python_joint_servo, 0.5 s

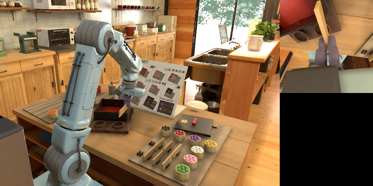R joints 8 16 20 110 -18 68 -26, 474 78 130, -6 9 -99, 32 -94 -10, 4. Torso joints 402. Base. Camera -305 -529 563, 77 53 -36, 57 -82 2
arm.servo_j([0.136, 0.278, 0.341, 1.916, -0.318, 1.184, -0.458])
arm.gripper.move(0.004)
torso.move(0.402)
base.move(0.000, 0.000, 0.000)

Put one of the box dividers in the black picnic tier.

arm.servo_j([-0.032, 0.476, 0.403, 1.651, -0.393, 1.305, -0.458])
arm.gripper.move(0.000)
